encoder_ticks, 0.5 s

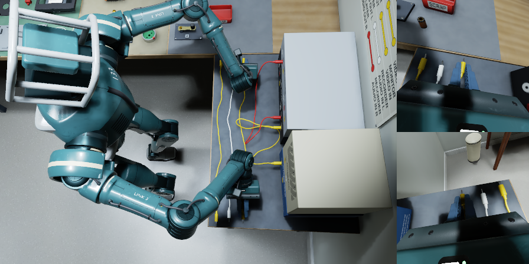R joints 86 24 -118 79 -116 102 148, 506 -294 25, 3 -77 -64, -100 -4 1, 11. L joints 87 25 -119 81 64 -101 -31, 506 300 27, 5 76 -65, 100 -5 1, 10. Torso joints 418. Base. Camera 482 -385 1239, -11 30 -95, 99 4 -10
3023,2320,700,2952,730,3210,3737,11,3033,2337,694,2974,2772,898,1692,10,418,0,0,2048

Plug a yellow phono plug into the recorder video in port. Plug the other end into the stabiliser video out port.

3107,2356,658,3147,596,3125,3612,0,3177,2418,647,3237,2647,965,1546,0,419,0,0,2048
